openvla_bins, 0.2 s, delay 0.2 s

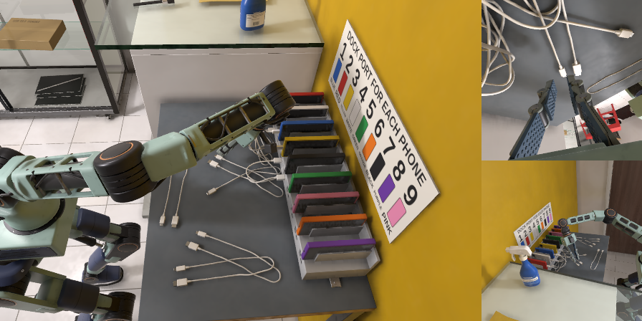R -44 -39 962, -44 34 83, -50 67 -54, 22. Base. Camera 802, 4 -61 -79

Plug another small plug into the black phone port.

126 131 133 128 127 126 41 128 128 128
